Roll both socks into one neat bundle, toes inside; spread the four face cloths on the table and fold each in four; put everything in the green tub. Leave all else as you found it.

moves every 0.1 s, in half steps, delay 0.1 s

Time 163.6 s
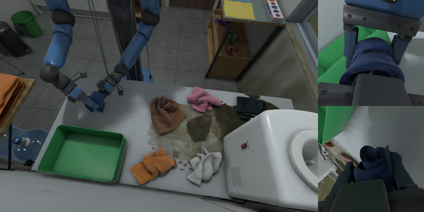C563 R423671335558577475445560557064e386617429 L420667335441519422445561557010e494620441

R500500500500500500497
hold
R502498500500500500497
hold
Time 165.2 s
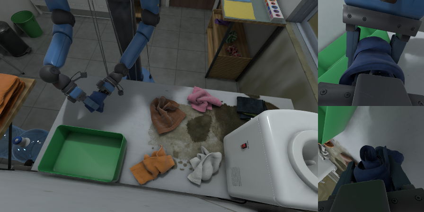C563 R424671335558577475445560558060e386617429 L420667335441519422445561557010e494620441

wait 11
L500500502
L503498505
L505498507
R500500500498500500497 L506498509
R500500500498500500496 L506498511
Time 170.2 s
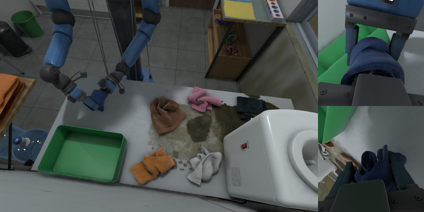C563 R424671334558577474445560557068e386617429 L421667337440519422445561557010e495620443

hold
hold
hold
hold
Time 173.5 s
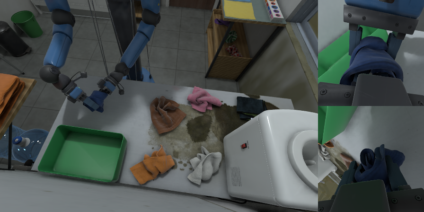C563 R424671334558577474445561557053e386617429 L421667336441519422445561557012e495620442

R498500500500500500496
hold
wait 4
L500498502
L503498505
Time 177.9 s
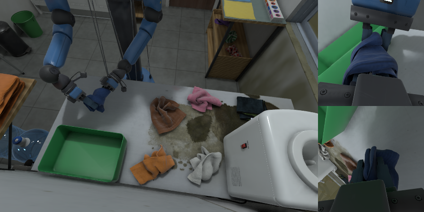C563 R423672334558577475444560557024e386617429 L424666340441519422445561557014e498620447

R502498500
hold
R502498500500500500506
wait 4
R502498502500500498540 L496502501500502500493
R502498502500500498540 L496502501500502500493
R502498500500500500540 L498500500500500500493
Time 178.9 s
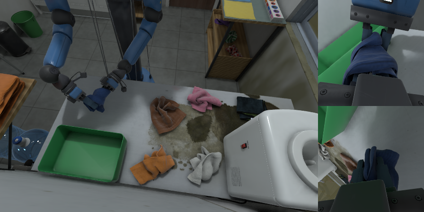C563 R423672335558577474445561557024e386617429 L424666340440519422445561557014e497620447

R504496499500500500540
R502498502500502500540 L498500498500500500495
R500500502500502500530 L498500498500500500495
L500498500500500500495
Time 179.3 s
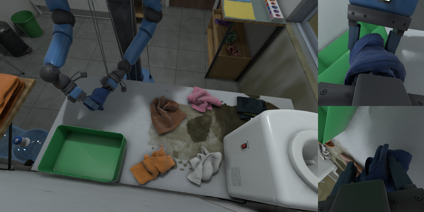C563 R424671334558577474445561557064e386617429 L423666340440519422445561557011e497620447

hold
hold
hold
hold
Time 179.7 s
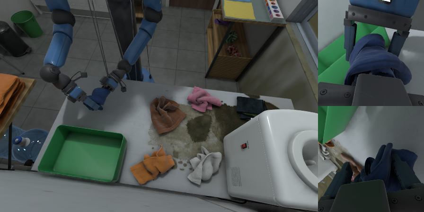C563 R424671335558577474445561557080e386617429 L423666340440519422445561557010e497620447

hold
hold
hold
hold
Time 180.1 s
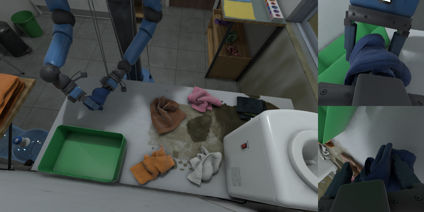C563 R424671334558577474445561557080e386617429 L423666340440519422445561557010e497620447

hold
hold
R495492503
R487484505
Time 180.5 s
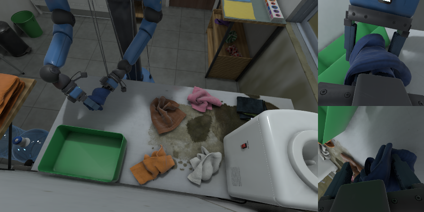C563 R424671335558577474445561557080e386617429 L424666340440519422445561557010e497620447

R481476508
R478468511
R474466513
R472468514
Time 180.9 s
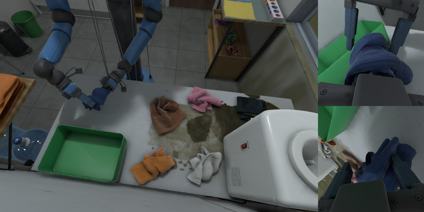C563 R419665336558577474445561557080e385618431 L423666340440519422445561557010e497620447

R468470514498496500500
R460474516494494501500
R453480520488492502500
R446482525484488503500
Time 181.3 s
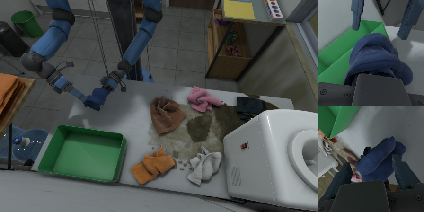C563 R411659340558577473443562554080e384618435 L424666340440519422445561557010e497620447

R442484526482488503500
R444486525483488505500
R455490521487490505500
R468492512490494502500
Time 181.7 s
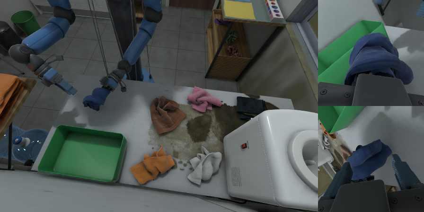C563 R399656346558575468436566540080e382620441 L423666340440519422445561557010e497620447

R483496507
L500500500
hold
hold
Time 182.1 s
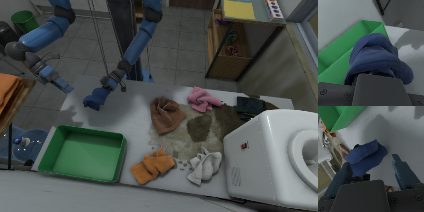C563 R396655347559574467436567537080e382620443 L423666340440519422445561557010e497620447

hold
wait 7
L500498500495502495500
L502494500489504488500
L502490500484506479500
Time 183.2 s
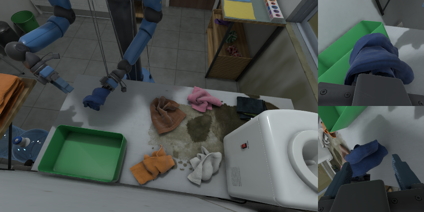C563 R396655347559574467436567537080e382620443 L423666340440519422447564556010e497620447

L502488502478506474500
L502490502476508470500
L502488500476508470500
L502488500476508472500
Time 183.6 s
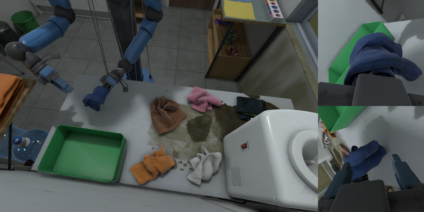C563 R396655347559574467436567537080e382620443 L424663340440518422465581547010e498620448

L502490500476508472500
L502488500476508470500
L502486500476506470500
L502488502476506472500
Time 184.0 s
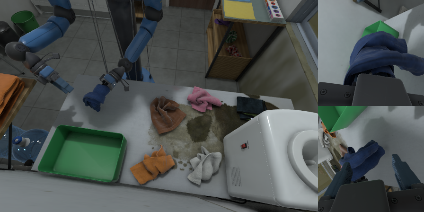C563 R396655347559574467436567537080e382620443 L424661340439517423486594532010e498620448

L502488502476508472500
L502488500476508470500
L502488500476506470500
L504486499474506472500
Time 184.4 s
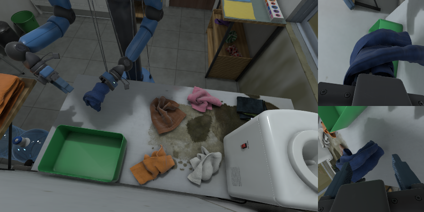C563 R396655347559574467436567537080e382620443 L425658340439517423512599512010e499619450

L502486500474506472500
L502486500476506472500
L502486500476506470500
L502486500476506470500
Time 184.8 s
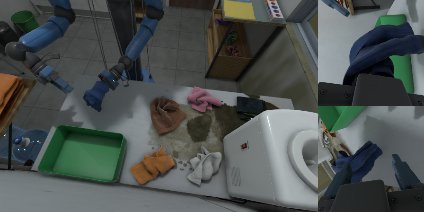C563 R396655347559574467436567537080e382620443 L425655340439515423533594492010e499619451

L502486500476506472500
L502486502476506472500
L502486502476506470500
L502486500474506471500
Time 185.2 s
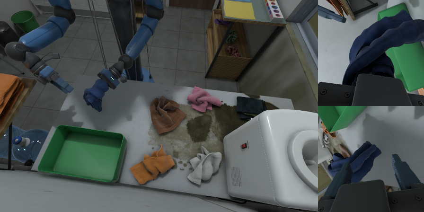C563 R396655347559574467436567537080e382620443 L426653340438514423550583476010e500619451

L502484500474506472500
L502484500476506472500
L502486500476504472500
L502484500476504472500
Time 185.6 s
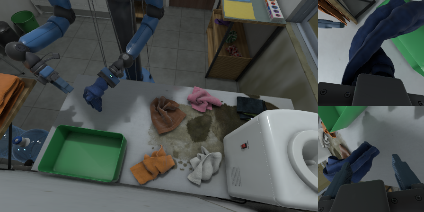C563 R396655347559574467436567537080e382620443 L426650340438513423564565459010e500619452

L502484502476506470500
L502484500474506471500
L502484500474504472500
L502484500476504472500
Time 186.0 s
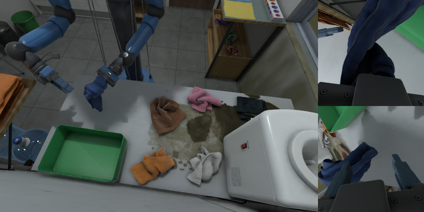C563 R396655347559574467436567537080e382620443 L427646340438511423575537445010e500619453

L502484502476504470500
L502484500476504470500
L502486500476504470500
L502484500476504472500
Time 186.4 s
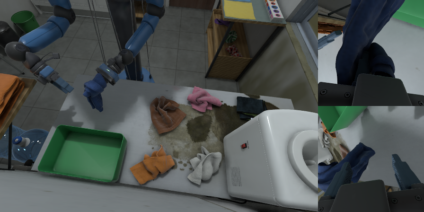C563 R396655347559574467436567537080e382620443 L427643340438511422578512439010e501618454

L502484502474504472500
L502484502474504471500
L504484499476504470500
L506482499476502472500
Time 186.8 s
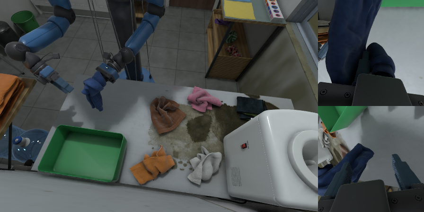C563 R396655347559574467436567537080e382620443 L427640340438510422576482437010e501618455

L506482501476502472500
L508482500476502470500
L508484500476500470500
L508484500476500470500
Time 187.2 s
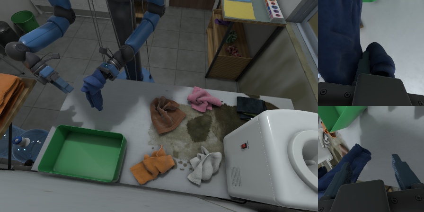C563 R396655347559574467436567537080e382620443 L429637340439509421568455442010e501618456

L508482500476502470500
L508484498476502470500
L508484498476500470500
L508482500476500470500
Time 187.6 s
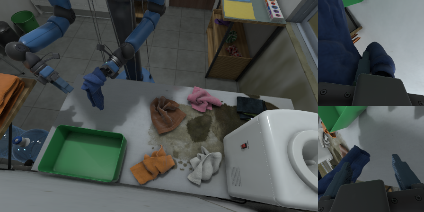C563 R396655347559574467436567537080e382620443 L431633340440508420554431452010e502618457

L508482500476500470500
L508482500476500470500
L508484500478500470500
L508484500478500470500
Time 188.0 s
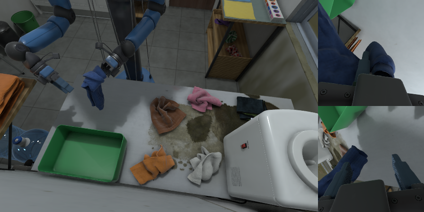C563 R396655347559574467436567537080e382620443 L433629340442507419536413467010e502617459

L508484500478500470500
L508484500478500470500
L508484498478500470500
L510484498478500470500
